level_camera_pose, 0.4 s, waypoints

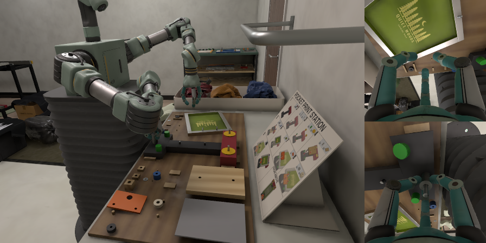R -146 443 910, 0 100 0, -67 0 74, 19, tips 0 -18 146, 17 9 147, -14 8 146. L 33 381 1144, 0 100 0, 14 0 -99, 39, tips 0 27 147, 24 -14 146, -24 -14 146. Base. Camera 521, -2 39 92, 100 6 0
R464611477500600500433500574019t500500500i500500500m500500500 L508595536500600500514500401039t500500500i500500500m500500500 B500500500

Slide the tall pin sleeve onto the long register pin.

R464611478500600500432500573028t500495500i504502500m496502500 L508595536500600500514500401038 B499501500
